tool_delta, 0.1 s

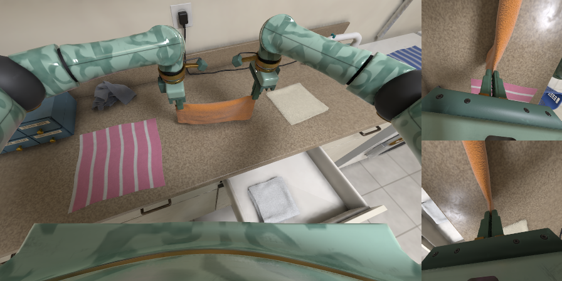R 157 419 451, -2 100 7, -19 -7 98, 4. L -105 418 403, -2 100 8, 17 8 -98, 4. Base. Head 0 58. Camera 1461, 0 85 53, 100 0 0

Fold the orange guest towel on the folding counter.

R500503498498500500497 L500496498501500500496 B500500500
